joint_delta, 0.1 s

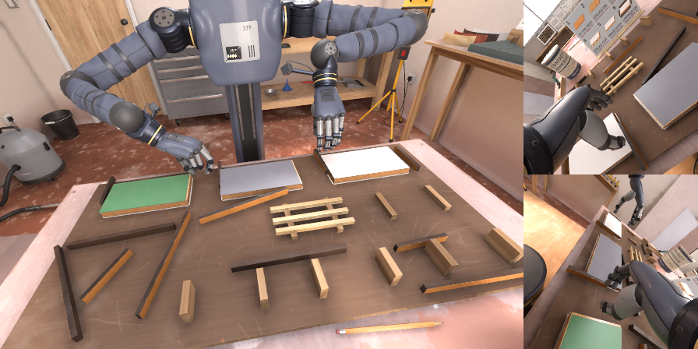R joints 48 62 -61 110 101 -54 -48, 446 -174 76, 2 14 -99, 16 98 14, 31, tips 15 24 124, 24 69 125, 6 70 125, -10 40 66, -22 39 59. L joints 81 60 -92 135 44 -73 74, 445 176 127, 0 -1 -100, -99 14 0, 70, tips 15 -5 124, 21 -89 125, 4 -90 125, -12 -90 121, -27 -90 109. Torso joints 634. Base. Camera 1009 -45 482, -78 7 -63, 14 99 -6

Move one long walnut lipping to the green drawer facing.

R527484471522397543661501t500499500r500500500l500500500 L500500500500500501500501t500499500i500500500m500500500r500500500l499499499 B500500500
